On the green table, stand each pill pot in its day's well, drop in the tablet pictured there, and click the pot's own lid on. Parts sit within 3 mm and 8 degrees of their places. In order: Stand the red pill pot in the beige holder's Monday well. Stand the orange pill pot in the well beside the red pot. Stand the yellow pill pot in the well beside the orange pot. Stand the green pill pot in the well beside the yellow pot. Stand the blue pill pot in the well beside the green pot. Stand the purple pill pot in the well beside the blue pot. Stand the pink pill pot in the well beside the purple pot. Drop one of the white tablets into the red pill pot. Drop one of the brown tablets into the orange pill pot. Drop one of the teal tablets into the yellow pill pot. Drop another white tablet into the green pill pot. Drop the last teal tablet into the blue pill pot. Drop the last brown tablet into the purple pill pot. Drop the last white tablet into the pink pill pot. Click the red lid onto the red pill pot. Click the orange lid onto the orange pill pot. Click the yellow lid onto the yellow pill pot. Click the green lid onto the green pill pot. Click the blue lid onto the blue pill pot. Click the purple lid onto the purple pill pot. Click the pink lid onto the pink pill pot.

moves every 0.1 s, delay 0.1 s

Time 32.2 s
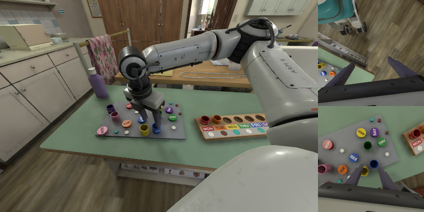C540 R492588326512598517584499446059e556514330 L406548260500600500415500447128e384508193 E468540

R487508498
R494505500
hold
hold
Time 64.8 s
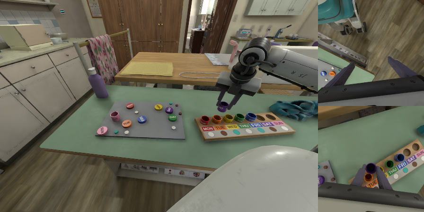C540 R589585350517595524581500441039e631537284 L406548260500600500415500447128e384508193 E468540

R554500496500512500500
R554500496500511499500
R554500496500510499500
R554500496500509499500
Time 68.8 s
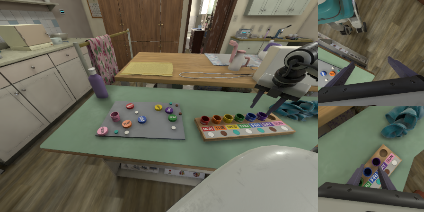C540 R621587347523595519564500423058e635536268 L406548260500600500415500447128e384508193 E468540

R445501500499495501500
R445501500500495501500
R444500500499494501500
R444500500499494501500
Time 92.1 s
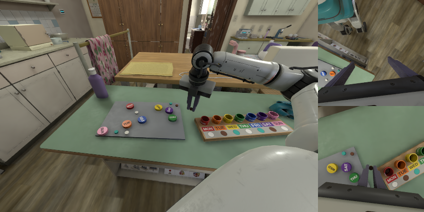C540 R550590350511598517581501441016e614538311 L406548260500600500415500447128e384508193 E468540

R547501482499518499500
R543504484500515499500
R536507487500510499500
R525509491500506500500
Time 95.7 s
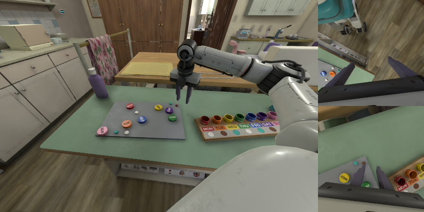C540 R532591372511598516586499449042e589538328 L406548260500600500415500447128e384508193 E468540

R473515520501495501500
R484515513501497501497
R493514506
R499508502501500500497
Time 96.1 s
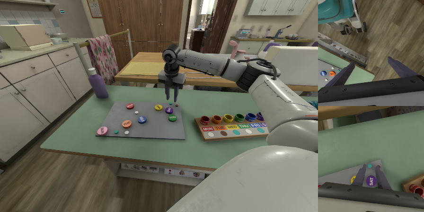C540 R522597379509598517589499455036e581539331 L406549260500600500415500447128e384508193 E468540

hold
R500500500500500501497
hold
R500501500500500500497
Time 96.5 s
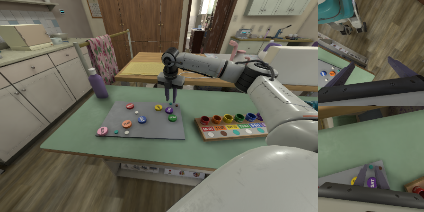C540 R522599379509598518589500455030e581539331 L406548260500600500415500447128e384508193 E468540

R500506500
R500513500500500500497
R500514500
R500511500
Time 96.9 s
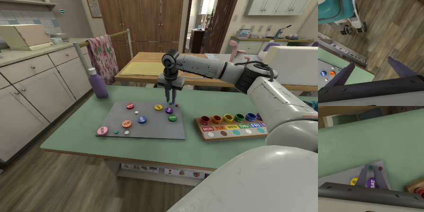C540 R522602379509598518589500455024e581541331 L406548260500600500415500447128e384508193 E468540

hold
R501501500
R501500500500500500497
R500500500
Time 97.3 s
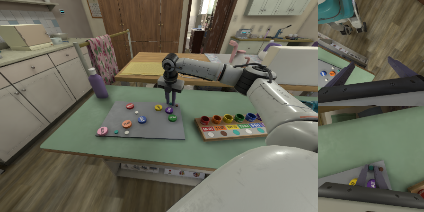C540 R522604379509598518589500455021e582541330 L406548260500600500415500447128e384508193 E468540

R500500500500500500497
hold
R500500500500500500497
hold
hold
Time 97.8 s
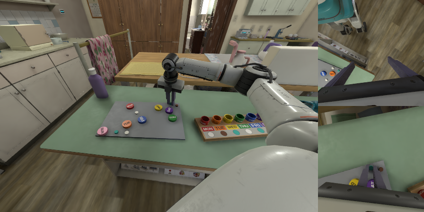C540 R522604379509598518589500455017e581541330 L406548260500600500415500447128e384508193 E468540

R500500500500500500496
R500500500500500500509
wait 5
R503488499
R508476496500501500500
R520471489500503500500
R532474482500504500500
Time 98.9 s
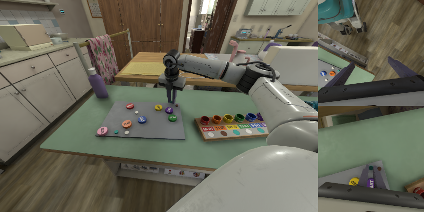C540 R525598378509598518589500454017e586539329 L406549260500600500415500447128e384508193 E468540

R541481478500506500500
R544489475499508499500
R545495475499510499500
R546499475499511500500
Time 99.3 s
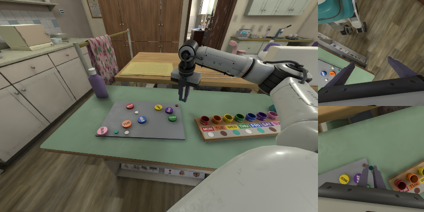C540 R542590368511598517584501445017e602538320 L406548260500600500415500447128e384508193 E468540

R547500474499511500500
R547500474499511500500
R546501475499511500500
R546501475499511499500
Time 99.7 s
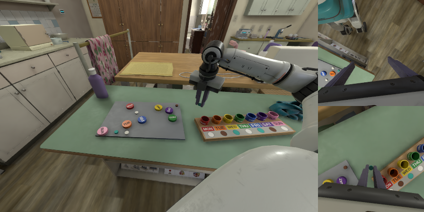C540 R563590357513598515573501432017e619538305 L406548260500600500415500447128e384508193 E468540

R546502475499510499500
R543503476499508500500e525502460
R537504480499506500500e519504464
R530506484500504500500e514503470
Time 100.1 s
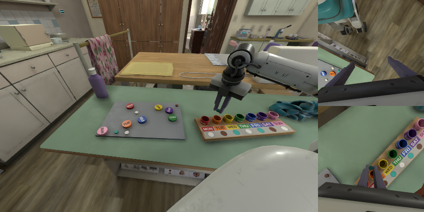C540 R582591347515598513563501423017e629539288 L406548260500600500415500447128e384508193 E468540

R520508489500502499500e509501479
R511509494e505500488
R505506498e502501495
hold
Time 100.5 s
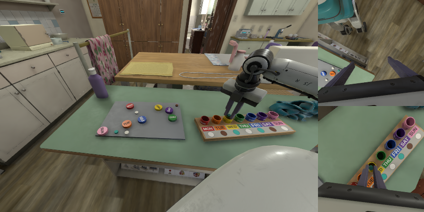C540 R590594342516598512561500421017e632539281 L406548260500600500415500447128e384508193 E468540

hold
hold
R500500500500500500534
hold
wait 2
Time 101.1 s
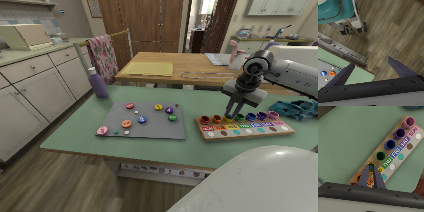C540 R590594342516598512561500421017e632539281 L406548260500600500415500447128e384508193 E468540

hold
hold
hold
hold
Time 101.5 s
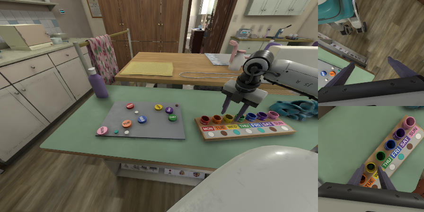C540 R590594342516598512561500421051e632539281 L406548260500600500415500447128e384508193 E468540

hold
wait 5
R493492501
R483485502500499500497
R468488505500497500500
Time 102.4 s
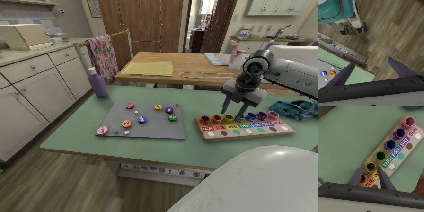C540 R588592343516598512561500421051e630539284 L406548260500600500415500447128e384508193 E468540

R455495507499495500500
R448500507499494500497
R446500507500492500500
R445500508501491501497
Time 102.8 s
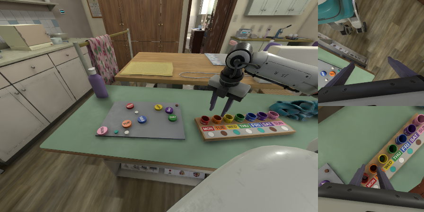C540 R569590345515598513567499426045e621538302 L406548260500600500415500447128e384508193 E468540

R446500508500490501500
R446500508500490500497e463496536
R445500508500489500500e460494534
R445500508500489501497
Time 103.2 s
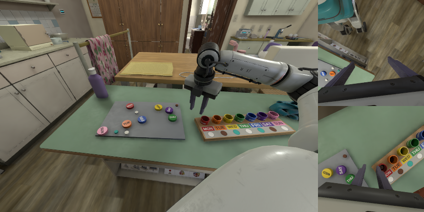C540 R544590349513598515578499437039e604537319 L406548260500600500415500447128e384508193 E468540

R446500508500489501500
R446500508501489501497
R446500508501489501500
R446500507500489500497
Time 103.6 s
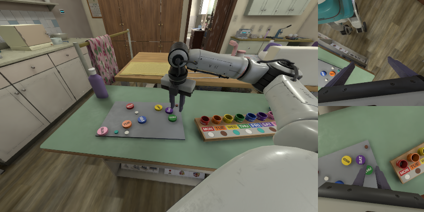C540 R520590352510598517587500451033e584537330 L406548260500600500415500447128e384508193 E468540

R446500507500489500500
R445501508501490501497
R446501508501491501500e454494505
R447504508501492501500e454495502
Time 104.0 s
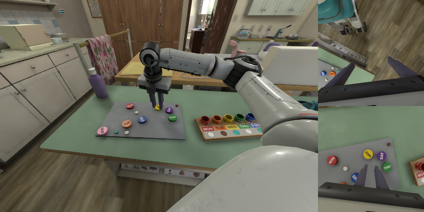C540 R499590355508598518593499464027e568536333 L406548260500600500415500447128e384508193 E468540

R449506508501493501500e455499499
R457511506500495501500e461504498
R467514505500497501500 Le498501501
R481515504
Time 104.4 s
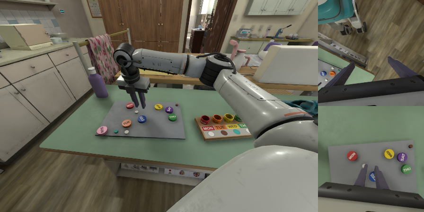C540 R476594358506598518597499474027e544537333 L406549260500600500415500447128e384509193 E468540

R492514503
R497506502501500501500
hold
hold
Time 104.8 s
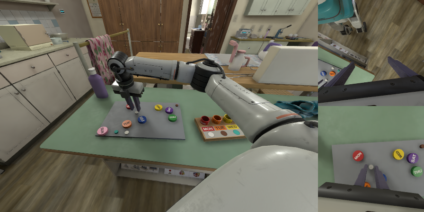C540 R472598359505598519597500475027e542538332 L406548260500600500415500447128e384509193 E468540

R501501500
R501502500
R500507500
R500513500
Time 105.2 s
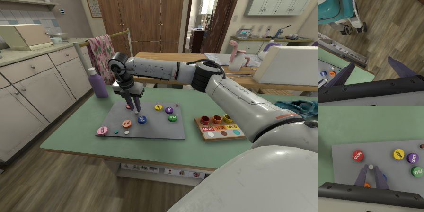C540 R472599359505598519597500475027e542539333 L406548260500600500415500447128e384509193 E468540

R500514500
R500510500
R500505500
R500502500
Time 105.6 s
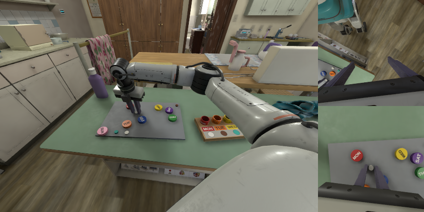C540 R472604359505598519597500475027e543541333 L406548260500600500415500447128e384509193 E468540

hold
R500500500500500500497
R500500500500500500496
hold
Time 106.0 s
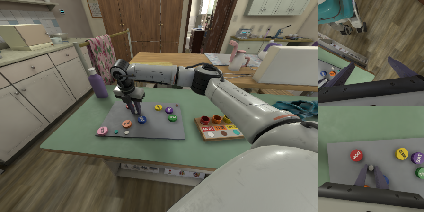C540 R472604359505598519597500475023e543541333 L406548260500600500415500447128e384509193 E468540

R500500500500500500497
hold
R500499500500500500497
hold
hold
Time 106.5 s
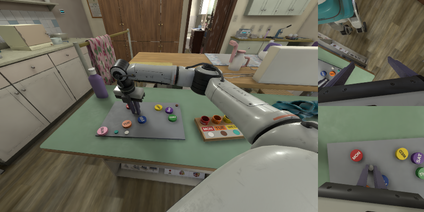C540 R472604359505598519597500475019e543541333 L406548260500600500415500447128e384509193 E468540

R500500500500500500496
R500500500500500500509
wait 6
R504487500
R511474499
R526470497500502500500
